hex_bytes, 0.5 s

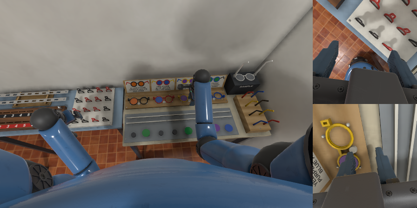R 213 748 425, 0 100 0, 7 0 -100, 40. L -419 645 249, -22 93 31, 81 0 58, 94. Base. Camera 801, 0 88 47, 100 0 0

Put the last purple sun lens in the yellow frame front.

B85CD47FF8178017FD6438008008008008008000007FB801800
